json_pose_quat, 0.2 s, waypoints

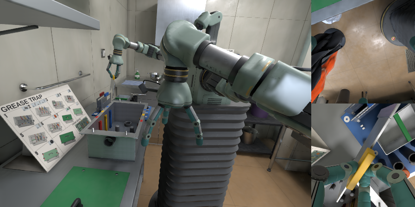R 532 -341 300, 15 -1 -99, -96 -22 -14, 4, tips 0 -16 145, 5 5 146, -4 5 146. L 284 409 276, 0 0 -100, 0 -100 0, 142, tips 0 82 147, 71 -41 147, -71 -41 147. Base. Camera 382 790 492, -13 -94 -32, -99 11 7
{"right": {"position": [0.532, -0.341, 0.300], "rotation": [0.042, -0.779, 0.623, -0.063], "gripper": 0.004, "thumb": [0.000, -0.016, 0.145], "index": [0.005, 0.005, 0.146], "middle": [-0.004, 0.005, 0.146]}, "left": {"position": [0.284, 0.409, 0.276], "rotation": [0.000, 1.000, 0.000, -0.001], "gripper": 0.142, "thumb": [0.000, 0.082, 0.147], "index": [0.071, -0.041, 0.147], "middle": [-0.071, -0.041, 0.147]}, "base": [0.000, 0.000, 0.000]}

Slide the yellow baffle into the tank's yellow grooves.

{"right": {"position": [0.516, -0.276, 0.307], "rotation": [0.035, -0.848, 0.527, -0.050], "gripper": 0.039, "thumb": [0.000, 0.014, 0.125], "index": [-0.029, -0.017, 0.109], "middle": [0.030, -0.016, 0.108]}}
